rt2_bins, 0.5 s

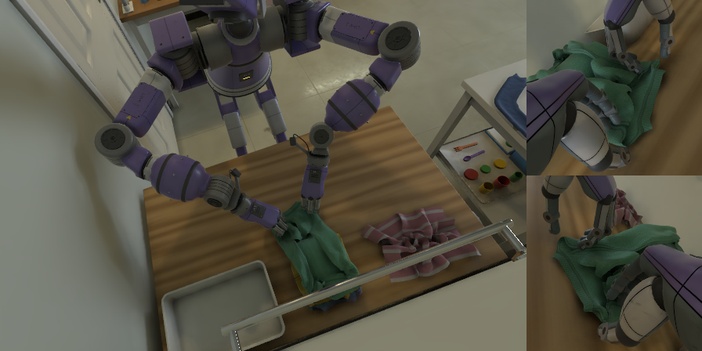R 553 -92 27, 7 10 -99, 61 78 12, 32, tips 15 24 124, 21 70 126, 4 71 126, -12 71 122. L 522 37 25, 10 -6 -99, -85 51 -12, 32, tips 15 -24 124, 21 -70 126, 4 -70 125, -12 -71 122. Base. Camera 872 -128 872, -50 6 -86, 32 94 -11

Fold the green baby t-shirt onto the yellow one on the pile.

0 128 128 125 128 128 128 170 128 128 128 128 128 128 128 128 128 128 128 128 128 128 126 128 128 128 171 128 128 128 128 128 128 128 128 128 128 128 128 128 128 128
